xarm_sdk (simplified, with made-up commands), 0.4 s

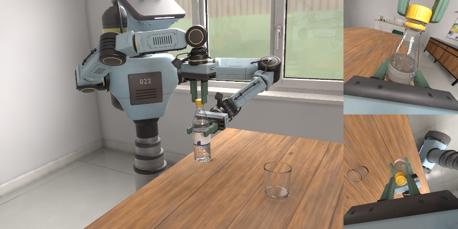R 420 143 1030, -1 0 -100, -82 -57 0, 31. L 433 131 920, 67 -73 -14, -74 -67 -1, 56. Camera 1469 -148 1295, -94 17 -28, 20 98 -6
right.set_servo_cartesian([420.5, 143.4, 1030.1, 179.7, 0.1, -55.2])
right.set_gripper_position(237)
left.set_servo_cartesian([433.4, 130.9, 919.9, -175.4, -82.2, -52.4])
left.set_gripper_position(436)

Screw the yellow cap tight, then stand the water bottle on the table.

right.set_servo_cartesian([420.7, 144.1, 1029.2, 180.4, 0.3, -106.3])
right.set_gripper_position(161)
left.set_servo_cartesian([432.5, 130.8, 920.7, -176.8, -82.0, -51.1])
left.set_gripper_position(394)
